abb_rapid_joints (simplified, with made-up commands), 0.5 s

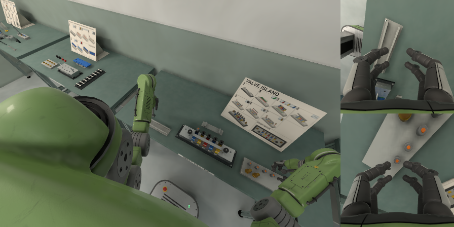R joints 26 3 42 59 133 131 66, 494 -399 58, 0 0 -100, 76 65 0, 26, tips 18 -21 146, 18 21 147, -18 20 146, -18 -21 147. L joints 28 -10 59 61 125 141 -62, 454 393 101, 0 0 -100, 93 36 0, 38, tips 18 27 147, 18 -27 147, -18 -27 147, -18 27 147. Torso joints 798. Base. Camera 95 37 783, 49 30 -82, 52 -86 0
T_ROB_R: MoveAbsJ [26.1,3.2,41.7,58.9,132.7,130.6,66.0], v10, fine, tool0;
T_ROB_R: g_MoveTo 26.2;
T_ROB_R: Set_thumb [18.3,-21.0,146.2];
T_ROB_R: Set_index [18.4,21.2,146.7];
T_ROB_R: Set_middle [-18.4,20.4,146.4];
T_ROB_R: Set_ring [-18.4,-20.9,146.8];
T_ROB_L: MoveAbsJ [27.6,-10.4,59.3,60.6,125.1,141.1,-61.6], v10, fine, tool0;
T_ROB_L: g_MoveTo 38.2;
T_ROB_L: Set_thumb [18.1,27.4,146.8];
T_ROB_L: Set_index [18.4,-26.8,146.8];
T_ROB_L: Set_middle [-18.4,-26.8,146.7];
T_ROB_L: Set_ring [-18.4,26.5,146.8];
Set_torso [797.7];
Set_base [0.0,0.0,0.0];

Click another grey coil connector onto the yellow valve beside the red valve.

T_ROB_R: MoveAbsJ [26.0,3.5,38.3,59.4,135.5,126.1,69.0], v50, fine, tool0;
T_ROB_R: g_MoveTo 26.6;
T_ROB_R: Set_thumb [18.3,-21.9,146.8];
T_ROB_R: Set_index [18.4,21.1,146.8];
T_ROB_R: Set_middle [-18.4,19.9,146.7];
T_ROB_R: Set_ring [-18.4,-20.8,146.9];
T_ROB_L: Set_index [18.4,-26.7,146.9];
T_ROB_L: Set_middle [-18.4,-26.9,146.6];
T_ROB_L: Set_ring [-18.4,26.3,146.5];
